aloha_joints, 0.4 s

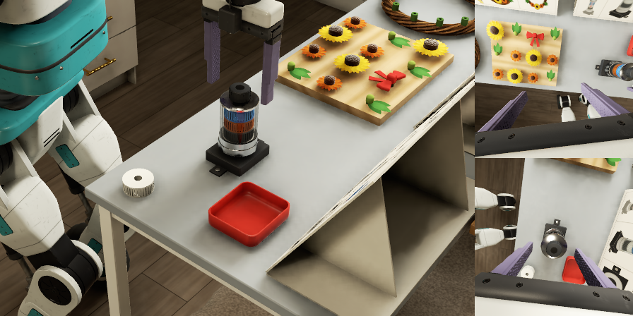R joints 129 11 -129 77 -44 76 147, 509 -83 157, 0 0 -100, 98 -19 0, 100. L joints 130 26 -115 69 -55 98 -143, 522 196 259, 0 0 -100, 0 -100 0, 128. Torso joints 305. Camera 943 -1141 889, -30 73 -61, 92 40 3
[2.263, 0.455, -2.014, 1.198, -0.967, 1.708, -2.496, 1.00, 2.258, 0.195, -2.251, 1.348, -0.776, 1.325, 2.572, 0.78, 0.305]

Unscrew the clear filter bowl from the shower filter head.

[2.263, 0.455, -2.014, 1.199, -0.967, 1.708, -2.495, 1.00, 2.205, 0.187, -2.301, 1.404, -0.804, 1.211, 2.690, 0.78, 0.305]
